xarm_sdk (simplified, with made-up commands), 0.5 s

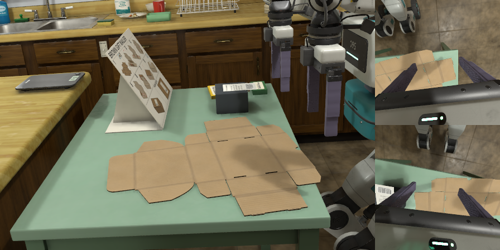R 371 35 155, 0 0 -100, 0 100 0, 128. L 354 408 181, 0 0 -100, 0 100 0, 128. Base. Camera 617 1306 557, 3 -92 -38, -100 0 -8
right.set_servo_cartesian([370.6, 34.9, 154.9, 179.9, 0.0, 180.0])
right.set_gripper_position(850)
left.set_servo_cartesian([353.9, 407.5, 180.9, 180.0, 0.0, -180.0])
left.set_gripper_position(850)
base.move(0.0, 0.0, 0.0)

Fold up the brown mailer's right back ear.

right.set_servo_cartesian([371.0, 36.0, 154.6, 179.9, 0.0, 180.0])
left.set_servo_cartesian([353.4, 408.8, 180.9, 180.0, 0.0, -180.0])
base.move(59.8, 4.4, 9.6)
